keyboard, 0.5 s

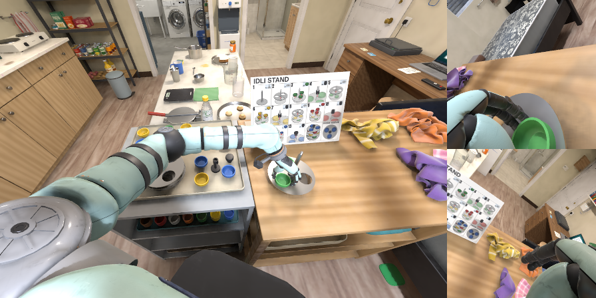R 476 47 126, 0 100 0, 37 0 93, 81, tips 13 -10 103, 18 89 104, 3 89 105. L 206 529 320, 0 100 0, -93 0 36, 50, tips 13 -7 104, 21 -70 105, 5 -70 105. Base. Head 22 45. Camera 576, -2 75 67, 100 2 0

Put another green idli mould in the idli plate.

L> z9 thumb 0 9 0 index 0 -8 0 middle 0 -8 0
